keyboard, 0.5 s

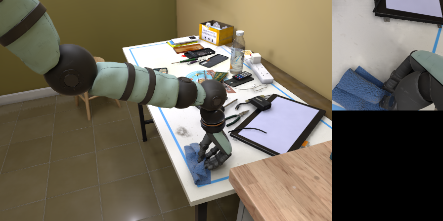R 81 571 556, -51 86 -7, 85 51 12, 0, tips 14 39 125, 21 50 125, 5 49 126, -11 47 122, -28 48 110. Camera 586, -3 57 82, 100 6 0

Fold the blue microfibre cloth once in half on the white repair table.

> d17 f1 w11 q3 l1
